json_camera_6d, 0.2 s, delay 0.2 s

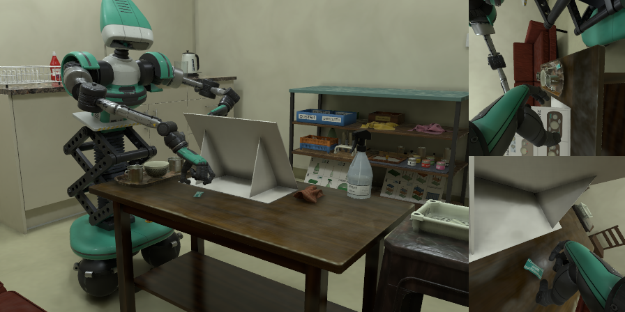R -130 104 1509, -3 100 6, 98 4 -18, 26, tips 16 18 107, 16 75 107, 6 44 74, -10 40 66, -22 39 60. L -77 -94 1908, 20 87 -46, 96 -7 28, 70, tips 15 -4 125, 24 -89 126, 6 -89 126, -10 -40 66, -22 -39 59. Base. Camera 1092, 0 -98 -22
{"right": {"position": [-0.130, 0.104, 1.509], "rotation": [0.179, -0.049, 0.983, 0.983, 0.039, -0.177], "gripper": 0.026, "thumb": [0.016, 0.018, 0.107], "index": [0.016, 0.075, 0.107], "middle": [0.006, 0.044, 0.074], "ring": [-0.010, 0.040, 0.066], "little": [-0.022, 0.039, 0.060]}, "left": {"position": [-0.077, -0.094, 1.908], "rotation": [-0.205, 0.496, 0.844, 0.959, -0.072, 0.275], "gripper": 0.070, "thumb": [0.015, -0.004, 0.125], "index": [0.024, -0.089, 0.126], "middle": [0.006, -0.089, 0.126], "ring": [-0.010, -0.040, 0.066], "little": [-0.022, -0.039, 0.059]}, "base": [0.000, 0.000, 0.000]}

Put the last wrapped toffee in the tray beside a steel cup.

{"right": {"position": [-0.130, 0.135, 1.511], "rotation": [0.172, -0.043, 0.984, 0.985, 0.027, -0.171], "gripper": 0.026, "thumb": [0.016, 0.019, 0.106], "index": [0.016, 0.075, 0.107], "middle": [0.006, 0.044, 0.074], "ring": [-0.010, 0.040, 0.066], "little": [-0.021, 0.039, 0.060]}, "left": {"position": [-0.077, -0.094, 1.908], "rotation": [-0.205, 0.496, 0.844, 0.959, -0.071, 0.275], "gripper": 0.070, "thumb": [0.015, -0.004, 0.125], "index": [0.024, -0.090, 0.126], "middle": [0.006, -0.089, 0.126], "ring": [-0.010, -0.040, 0.065], "little": [-0.021, -0.039, 0.059]}, "base": [0.000, 0.000, 0.000]}
